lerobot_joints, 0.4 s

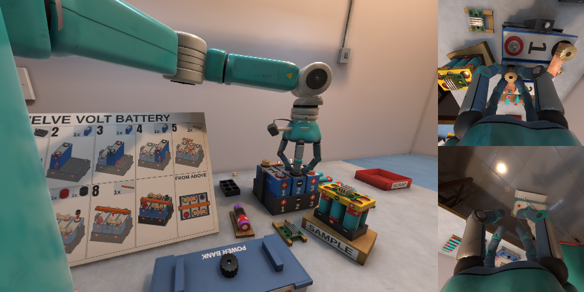R joints 99 98 -80 122 113 -92 -100, 350 -375 283, 0 0 -100, -82 58 0, 31, tips 0 -23 124, 22 0 123, 0 22 123, -22 0 123. L joints 87 43 -83 77 -85 81 160, 545 185 121, 0 0 -100, -33 95 0, 21, tips 0 17 123, 17 0 123, 0 -17 123, -17 0 123. Torso joints 432. Base. Head 46 14. Camera 142 67 275, 67 70 -25, 72 -70 0
{"right_j1.pos": 98.9, "right_j2.pos": 97.5, "right_j3.pos": -79.7, "right_j4.pos": 121.8, "right_j5.pos": 113.1, "right_j6.pos": -92.3, "right_j7.pos": -99.7, "right_grip.pos": 24, "right_thumb_x.pos": 0.0, "right_thumb_y.pos": -22.6, "right_thumb_z.pos": 123.7, "right_index_x.pos": 21.8, "right_index_y.pos": 0.0, "right_index_z.pos": 123.2, "right_middle_x.pos": 0.0, "right_middle_y.pos": 21.7, "right_middle_z.pos": 123.1, "right_ring_x.pos": -22.0, "right_ring_y.pos": 0.0, "right_ring_z.pos": 123.3, "left_j1.pos": 86.9, "left_j2.pos": 42.9, "left_j3.pos": -82.8, "left_j4.pos": 76.6, "left_j5.pos": -84.6, "left_j6.pos": 80.8, "left_j7.pos": 159.6, "left_grip.pos": 16, "left_thumb_x.pos": 0.0, "left_thumb_y.pos": 16.7, "left_thumb_z.pos": 123.4, "left_index_x.pos": 17.2, "left_index_y.pos": 0.0, "left_index_z.pos": 123.4, "left_middle_x.pos": 0.0, "left_middle_y.pos": -17.5, "left_middle_z.pos": 123.1, "left_ring_x.pos": -17.1, "left_ring_y.pos": 0.0, "left_ring_z.pos": 123.4, "t1.pos": 431.8, "forward.pos": 0.0, "left.pos": 0.0, "turn_left.pos": 0.0, "pan.pos": 45.9, "tilt.pos": 14.3}

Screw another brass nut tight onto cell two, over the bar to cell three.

{"right_j1.pos": 98.9, "right_j2.pos": 97.6, "right_j3.pos": -79.7, "right_j4.pos": 121.9, "right_j5.pos": 113.1, "right_j6.pos": -92.3, "right_j7.pos": -99.7, "right_grip.pos": 24, "right_thumb_x.pos": 0.0, "right_thumb_y.pos": -22.7, "right_thumb_z.pos": 123.7, "right_index_x.pos": 22.0, "right_index_y.pos": 0.0, "right_index_z.pos": 123.5, "right_middle_x.pos": 0.0, "right_middle_y.pos": 22.0, "right_middle_z.pos": 123.2, "right_ring_x.pos": -22.3, "right_ring_y.pos": 0.0, "right_ring_z.pos": 123.4, "left_j1.pos": 86.3, "left_j2.pos": 42.9, "left_j3.pos": -81.7, "left_j4.pos": 76.9, "left_j5.pos": -85.3, "left_j6.pos": 81.5, "left_j7.pos": 126.6, "left_grip.pos": 1, "left_thumb_x.pos": 0.0, "left_thumb_y.pos": 1.8, "left_thumb_z.pos": 115.5, "left_index_x.pos": -4.1, "left_index_y.pos": 0.0, "left_index_z.pos": 111.5, "left_middle_x.pos": 0.0, "left_middle_y.pos": 3.6, "left_middle_z.pos": 111.4, "left_ring_x.pos": 4.7, "left_ring_y.pos": 0.0, "left_ring_z.pos": 110.7, "t1.pos": 431.8, "forward.pos": 0.0, "left.pos": 0.0, "turn_left.pos": 0.0, "pan.pos": 45.8, "tilt.pos": 14.3}
